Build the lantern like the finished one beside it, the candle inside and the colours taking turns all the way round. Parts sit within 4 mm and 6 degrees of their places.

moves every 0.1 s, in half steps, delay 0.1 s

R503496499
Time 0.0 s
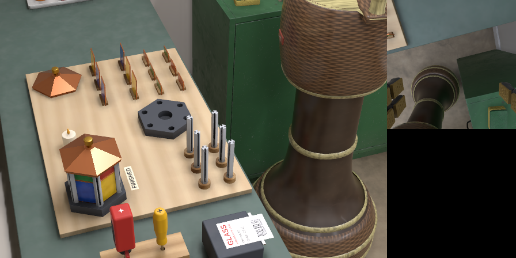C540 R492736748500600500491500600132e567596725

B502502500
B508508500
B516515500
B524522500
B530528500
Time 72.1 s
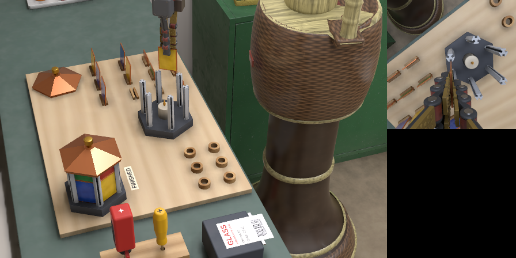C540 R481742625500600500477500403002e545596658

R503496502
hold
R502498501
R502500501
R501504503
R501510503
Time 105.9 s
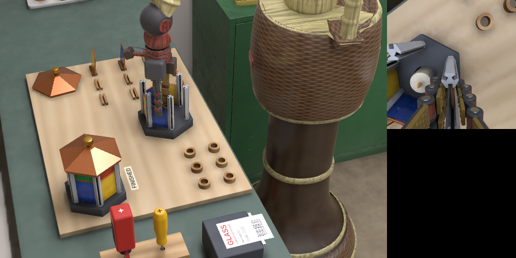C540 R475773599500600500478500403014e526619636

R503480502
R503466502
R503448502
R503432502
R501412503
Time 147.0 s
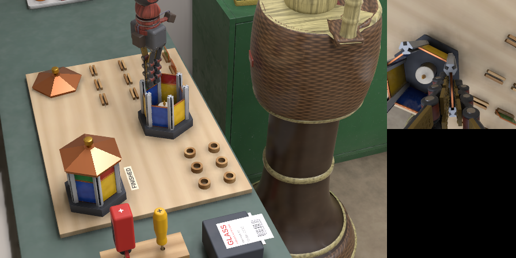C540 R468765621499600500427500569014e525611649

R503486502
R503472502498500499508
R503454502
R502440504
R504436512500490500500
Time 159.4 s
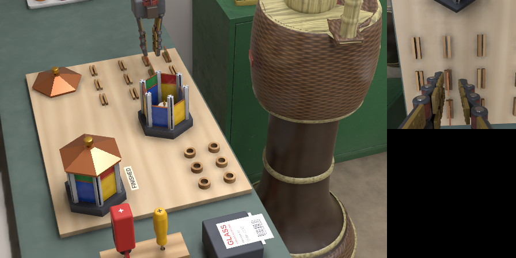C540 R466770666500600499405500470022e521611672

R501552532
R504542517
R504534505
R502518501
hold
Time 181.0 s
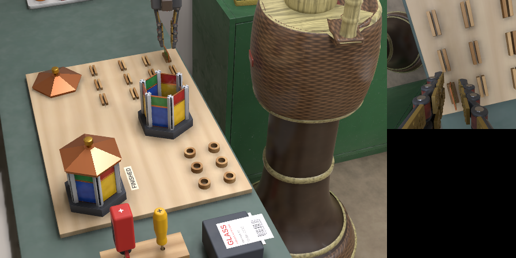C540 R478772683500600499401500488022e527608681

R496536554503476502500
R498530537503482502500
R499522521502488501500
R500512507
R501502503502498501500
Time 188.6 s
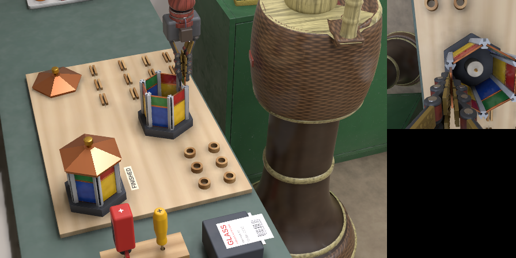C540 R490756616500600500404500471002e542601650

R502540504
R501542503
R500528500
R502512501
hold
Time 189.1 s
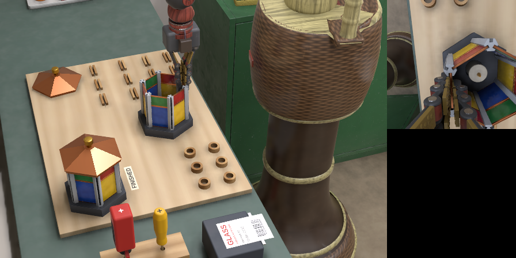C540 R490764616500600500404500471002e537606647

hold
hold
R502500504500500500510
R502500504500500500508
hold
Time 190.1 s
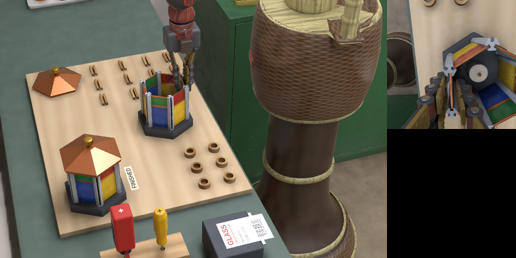C540 R490764616500600500404500471014e537606647

R502466501500500500522
R502446501
R500436504
R489434510
R476442515500504500500
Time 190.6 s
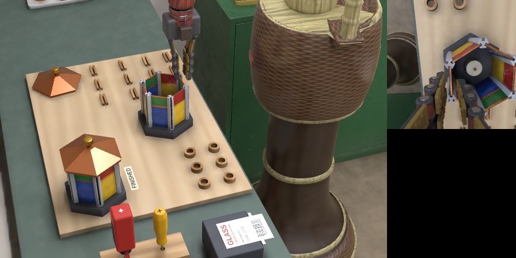C540 R489751617500600500404500471023e544599652

R457458522500506500500
R441478529500506500500
R427502536500508500500
R415518540500510500500
R413528544502512501500
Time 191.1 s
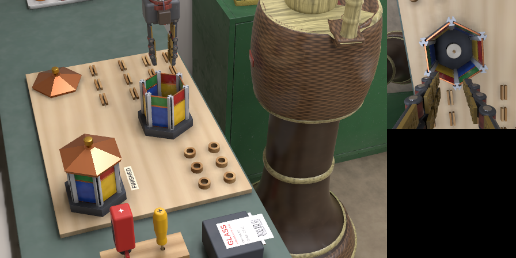C540 R475747623500600499403500477036e540600655

R411528545502512501500
R413526546501510503500
R414524545501510503500
R413524544501510503500
R410526544501510503500
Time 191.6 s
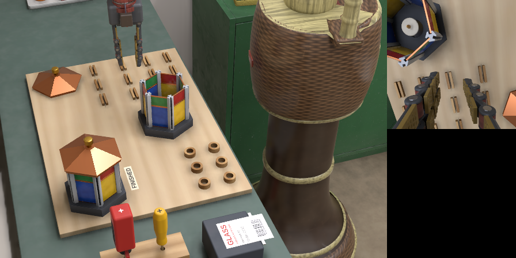C540 R450755634501600500401501487036e522610657

R410528544501510503500
R411526543501510503500
R413526544501512503500
R413526544501512503500
R413526544501510503500
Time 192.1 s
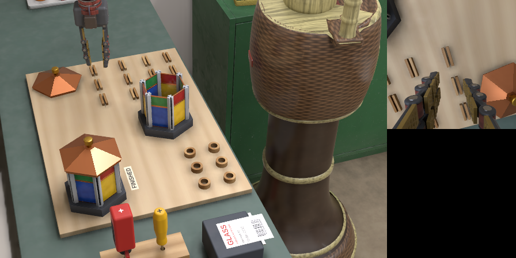C540 R423764646501600500400501498036e502627663

R413526544501510503500
R411526543501510503500
R414526542501510503500
R424522537501510503500
R439518532499508502500
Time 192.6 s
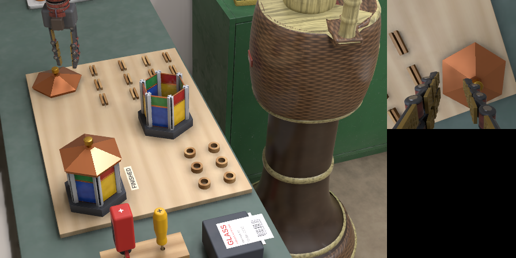C540 R401771656501600500400501506036e490642667

R456510524499506502500
R470506517501504503500
R486500507
R498498503
hold
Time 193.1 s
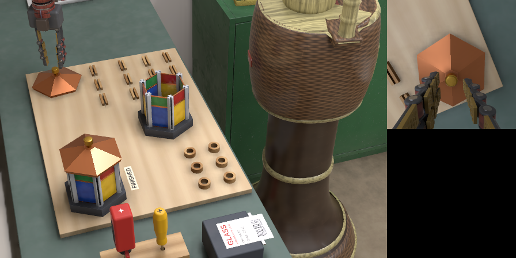C540 R391774660500600500400500510036e484653670

hold
R502514501
R502530501
R502536501
R502528501
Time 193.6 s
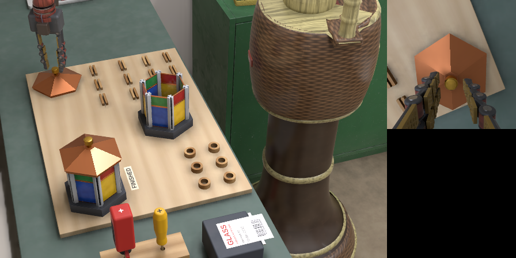C540 R391779660500600500400500510036e483656669

R503516502
hold
hold
R503494502499502502464
hold
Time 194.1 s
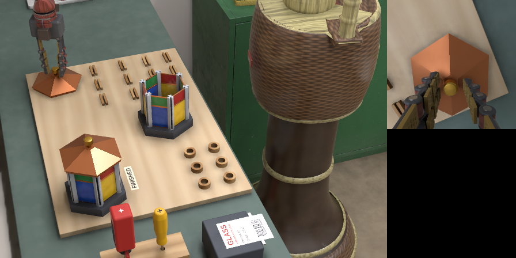C540 R391782660500600500400500510036e482658669

R503496502500500500500
hold
hold
hold
hold
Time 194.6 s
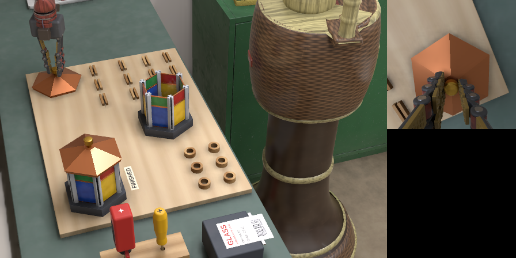C540 R391782660500600500401500510021e482658669

hold
R502494501
R502482501
R503464502
R503444502
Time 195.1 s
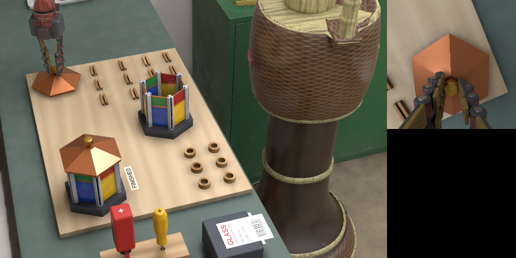C540 R391781660500600500401500510020e483657669

R507428500
R518420495500498500500
R530420486
R546430477498494499500
R560440470499492497500
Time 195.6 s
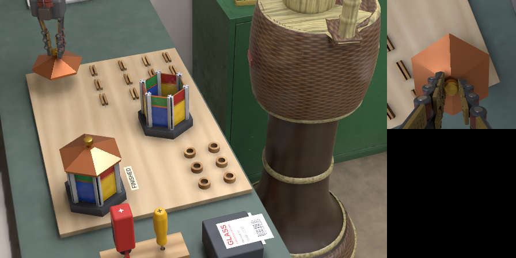C540 R395762658499600500400499509020e488644669

R574454462501492498500
R584464454501490498500
R591470451499490497500
R591470451498490499500
R590470453498490499500
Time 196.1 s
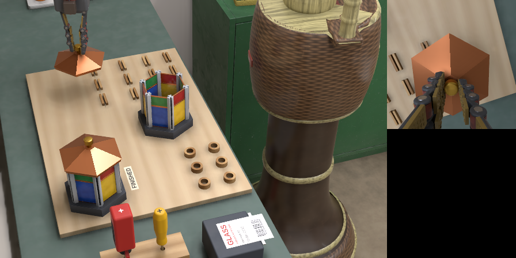C540 R419752645499600500400499499020e505622663

R591470451499488497500
R591470451499488497500
R590470453499490497500
R590468453499490497500
R591468451499490497500
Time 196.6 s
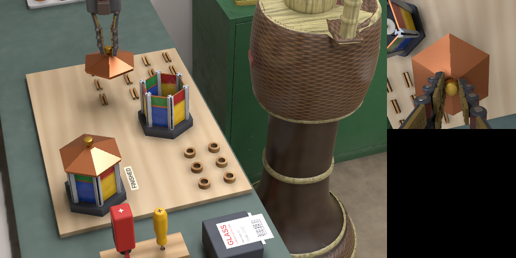C540 R440745633499600500400499490020e518611659

R591470451500490500500
R590470453500490500500
R590470453499490497500
R587474453499488497500
R575490460499488497500
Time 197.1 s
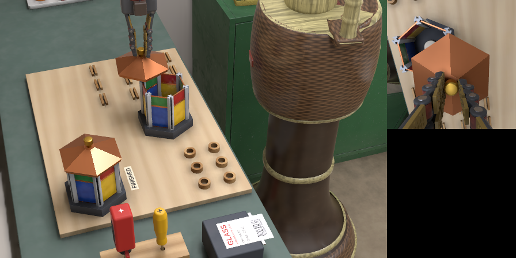C540 R464738620499600500402499481020e535601655

R561508468499490497500
R544520476498492499500
R531526484498492499500
R519528493498494499500
R507526500500496500500
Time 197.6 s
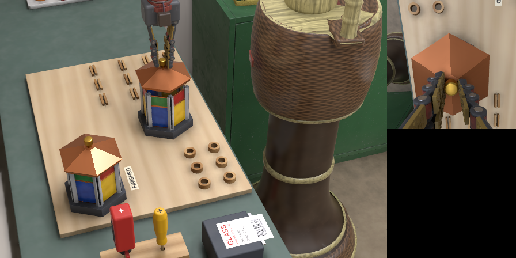C540 R477743612500600500404500472020e541599652

R503514502
hold
hold
hold
hold
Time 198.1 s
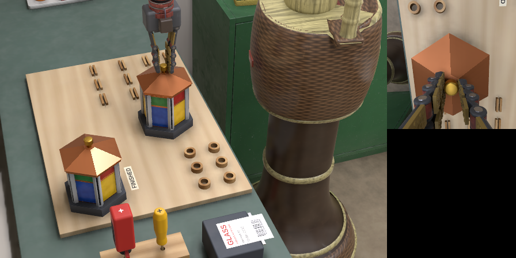C540 R478746612500600500404500471020e540601651

R501496503
R501498503
R501500503
R501502503499498502500
R502504504
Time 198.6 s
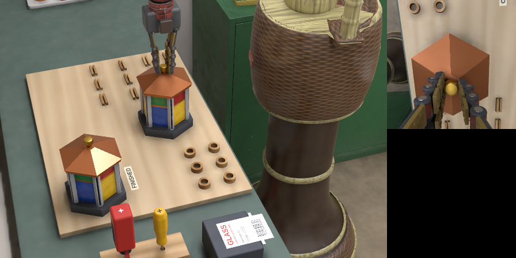C540 R477747612500600500404500471020e540601650

R503506502
R503508502
R502506501
hold
hold
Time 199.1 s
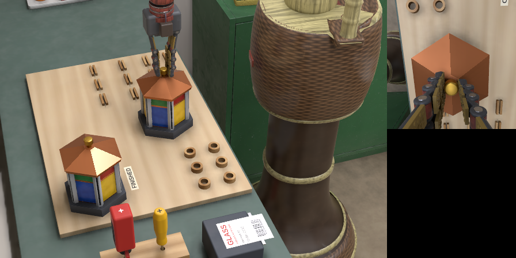C540 R477749612499600500405499470020e538602650

hold
R502500504500500500510
hold
hold
hold
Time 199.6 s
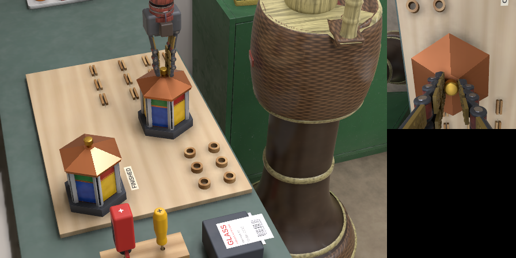C540 R478750612500600500405500470024e538602650

hold
hold
R503480502500500500530
R502452501
R502424501
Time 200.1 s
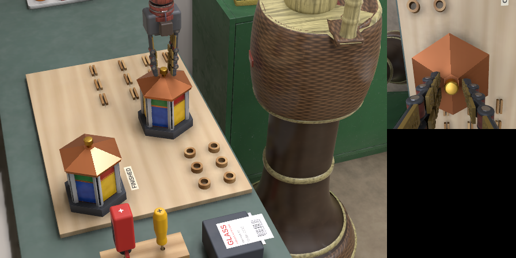C540 R477746612500600500405500470040e540601651

R502404504
R504406505
R503420502
R502450501
R499476502
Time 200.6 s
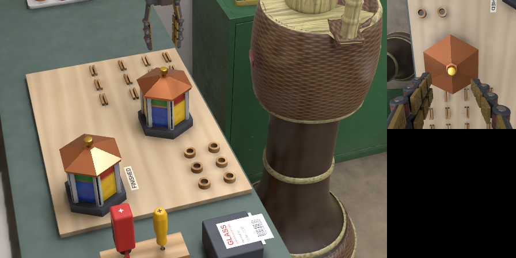C540 R478725612499600500405499470060e550593657

R501494503
hold
hold
hold
hold
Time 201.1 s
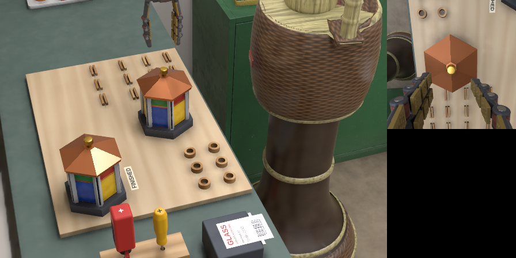C540 R478725612500600500405500470060e550593657

R503496502
R503496502
hold
hold
hold
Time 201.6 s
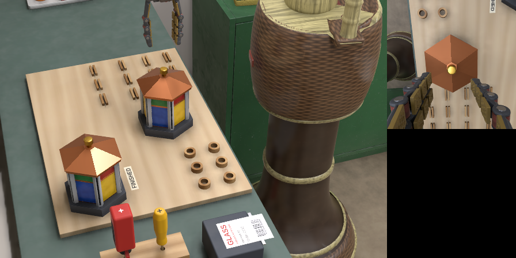C540 R478724612500600500405500470060e550593657

hold
hold
hold
hold
hold
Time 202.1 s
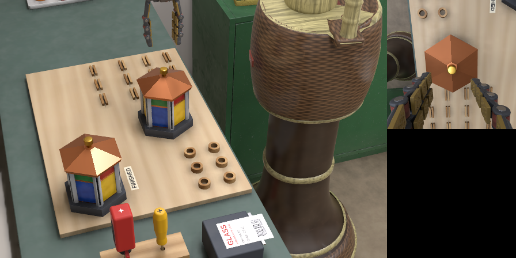C540 R478724612500600500405500470060e550593657

done
